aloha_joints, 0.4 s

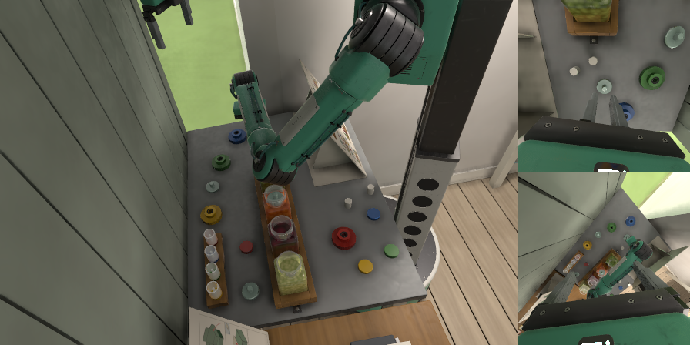R joints 120 -14 -110 56 129 -86 75, 594 186 613, 0 0 -100, -20 -98 0, 110. L joints 36 17 -64 92 39 -95 -14, 498 33 143, -1 1 -100, 96 26 0, 23. Torso joints 890. Base. Camera 63 951 1062, 29 -59 -75, -95 -30 -13
[0.620, 0.292, -1.113, 1.613, 0.675, -1.659, -0.244, 0.20, 2.097, -0.237, -1.921, 0.985, 2.250, -1.497, 1.307, 1.00, 0.890, 0.000, 0.000, 0.000]

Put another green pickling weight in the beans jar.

[0.597, 0.215, -1.149, 1.409, 0.620, -1.508, -0.295, 0.20, 2.097, -0.237, -1.921, 0.986, 2.250, -1.496, 1.308, 1.00, 0.890, 0.000, 0.000, 0.000]
